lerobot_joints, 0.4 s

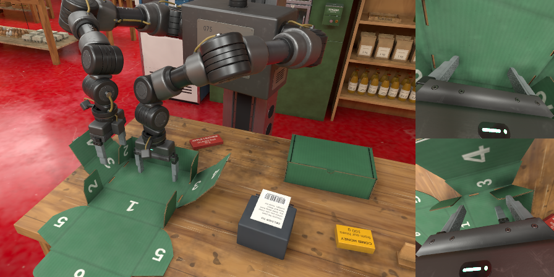R joints 105 14 -113 90 -71 16 62, 544 -130 94, -3 -2 -100, -97 -24 3, 90. L joints 101 -7 -121 90 -58 11 20, 480 -17 15, 1 0 -100, 23 -97 0, 110. Torso joints 671. Base. Camera 1038 535 665, -69 -45 -56, -55 83 1
{"right_j1.pos": 105.3, "right_j2.pos": 13.6, "right_j3.pos": -113.5, "right_j4.pos": 90.5, "right_j5.pos": -71.4, "right_j6.pos": 16.3, "right_j7.pos": 62.4, "right_grip.pos": 82, "left_j1.pos": 101.0, "left_j2.pos": -7.3, "left_j3.pos": -120.5, "left_j4.pos": 89.6, "left_j5.pos": -58.3, "left_j6.pos": 10.8, "left_j7.pos": 20.4, "left_grip.pos": 100, "t1.pos": 670.9, "forward.pos": 0.0, "left.pos": 0.0, "turn_left.pos": 0.0}

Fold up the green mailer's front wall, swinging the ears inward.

{"right_j1.pos": 106.1, "right_j2.pos": 6.8, "right_j3.pos": -118.4, "right_j4.pos": 70.5, "right_j5.pos": -70.2, "right_j6.pos": 24.1, "right_j7.pos": 50.7, "right_grip.pos": 95, "left_j1.pos": 99.4, "left_j2.pos": -7.4, "left_j3.pos": -121.5, "left_j4.pos": 88.8, "left_j5.pos": -57.5, "left_j6.pos": 10.1, "left_j7.pos": 19.8, "left_grip.pos": 100, "t1.pos": 669.2, "forward.pos": -0.1, "left.pos": 0.0, "turn_left.pos": 0.0}
